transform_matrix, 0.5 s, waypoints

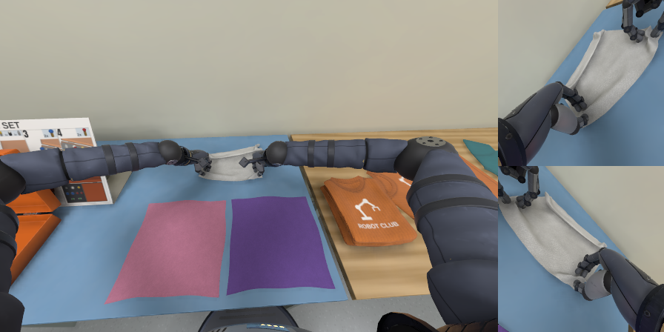R 594 -68 14, 2 0 -100, 97 25 2, 11, tips 16 37 123, 23 63 124, 6 63 124, -10 40 60, -21 40 54. L 610 159 14, 2 -1 -100, -92 39 -3, 11, tips 16 -37 122, 23 -63 125, 6 -63 124, -10 -41 60, -21 -40 55. Base. Head -3 46. Camera 130 -4 532, 70 -4 -72, -5 -100 0
right matrix: -0.255 0.967 0.019 0.594 0.967 0.255 0.005 -0.068 0.000 0.019 -1.000 0.014; gripper: 0.011; thumb: 0.016 0.037 0.123; index: 0.023 0.063 0.124; middle: 0.006 0.063 0.124; ring: -0.010 0.040 0.060; little: -0.021 0.040 0.054
left matrix: -0.392 -0.920 0.024 0.610 -0.920 0.392 -0.008 0.159 -0.002 -0.025 -1.000 0.014; gripper: 0.011; thumb: 0.016 -0.037 0.122; index: 0.023 -0.063 0.125; middle: 0.006 -0.063 0.124; ring: -0.010 -0.041 0.060; little: -0.021 -0.040 0.055
base: 0.000 0.000 0.000
head: -0.051 0.800

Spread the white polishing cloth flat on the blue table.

right matrix: -0.254 0.967 0.017 0.594 0.967 0.254 0.004 -0.068 0.000 0.018 -1.000 0.013; gripper: 0.013; thumb: 0.015 0.036 0.123; middle: 0.006 0.062 0.124; ring: -0.010 0.041 0.063; little: -0.021 0.039 0.057
left matrix: -0.392 -0.920 0.022 0.610 -0.920 0.392 -0.007 0.159 -0.002 -0.023 -1.000 0.012; gripper: 0.013; thumb: 0.015 -0.037 0.123; middle: 0.006 -0.063 0.125; ring: -0.010 -0.041 0.063; little: -0.021 -0.040 0.056
